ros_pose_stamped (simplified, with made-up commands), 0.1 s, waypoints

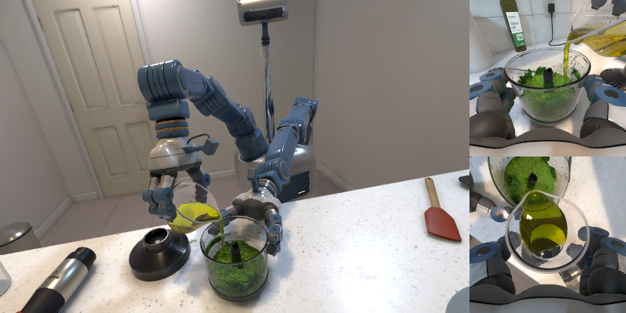R 581 -541 152, 33 -8 -94, 58 -77 27, 71, tips 0 -48 116, 15 50 117, -16 40 117. L 624 -447 70, 67 -74 -11, -74 -67 0, 99, tips 0 61 118, 15 -61 118, -15 -59 118. Camera 959 -574 376, -87 33 -38, 39 92 -10
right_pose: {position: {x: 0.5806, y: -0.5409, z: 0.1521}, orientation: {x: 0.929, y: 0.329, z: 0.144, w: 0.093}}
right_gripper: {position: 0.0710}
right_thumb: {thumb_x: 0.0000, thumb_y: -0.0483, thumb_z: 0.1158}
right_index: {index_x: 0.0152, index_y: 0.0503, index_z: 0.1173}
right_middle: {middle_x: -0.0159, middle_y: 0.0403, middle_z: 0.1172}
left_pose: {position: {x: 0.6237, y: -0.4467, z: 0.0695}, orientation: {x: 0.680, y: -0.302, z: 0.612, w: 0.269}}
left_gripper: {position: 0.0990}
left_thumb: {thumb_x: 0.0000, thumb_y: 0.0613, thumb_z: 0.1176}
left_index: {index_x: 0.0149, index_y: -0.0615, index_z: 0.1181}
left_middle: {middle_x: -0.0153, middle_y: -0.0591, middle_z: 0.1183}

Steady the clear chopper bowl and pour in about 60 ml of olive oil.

right_pose: {position: {x: 0.5810, y: -0.5405, z: 0.1534}, orientation: {x: 0.929, y: 0.329, z: 0.140, w: 0.093}}
right_gripper: {position: 0.0574}
right_thumb: {thumb_x: 0.0000, thumb_y: -0.0351, thumb_z: 0.1149}
right_index: {index_x: 0.0138, index_y: 0.0373, index_z: 0.1164}
right_middle: {middle_x: -0.0154, middle_y: 0.0323, middle_z: 0.1160}
left_pose: {position: {x: 0.6242, y: -0.4464, z: 0.0690}, orientation: {x: 0.680, y: -0.302, z: 0.612, w: 0.269}}
left_gripper: {position: 0.0848}
left_thumb: {thumb_x: 0.0000, thumb_y: 0.0535, thumb_z: 0.1191}
left_index: {index_x: 0.0150, index_y: -0.0536, index_z: 0.1195}
left_middle: {middle_x: -0.0152, middle_y: -0.0536, middle_z: 0.1191}
